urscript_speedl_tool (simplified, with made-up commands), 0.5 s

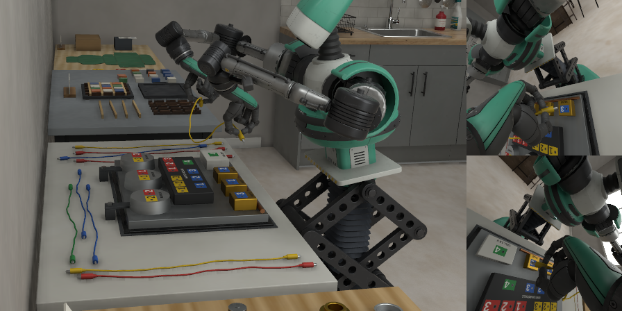R -76 453 1998, -4 97 -23, 100 3 -6, 0, tips 19 36 107, 20 57 107, 6 45 62, -10 43 56, -22 42 51. L 29 445 1648, -13 99 11, -75 -3 -66, 1, tips 18 -35 106, 20 -56 108, 7 -45 63, -10 -43 56, -22 -42 51. Base. Camera 680, 1 29 96, 100 -4 0

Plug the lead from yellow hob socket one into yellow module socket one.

right: speedl(in_tool([-0.214, -0.157, 0.095, 0.06, -0.75, 0.28]), a=5)
right: rq_move(255)
right: set_thumb([0.000, 0.000, 0.000])
right: set_index([0.000, 0.000, 0.000])
right: set_middle([0.000, 0.000, 0.000])
right: set_ring([0.000, 0.000, 0.000])
right: set_little([0.000, 0.000, 0.000])
left: speedl(in_tool([-0.043, 0.163, 0.028, -0.01, -0.31, -0.20]), a=5)
left: rq_move(255)
left: set_thumb([0.000, 0.000, 0.000])
left: set_index([0.000, 0.000, 0.000])
left: set_middle([0.000, 0.000, 0.000])
left: set_ring([0.000, 0.000, 0.000])
left: set_little([0.000, 0.000, 0.000])
set_base([0.000, 0.000, 0.000])
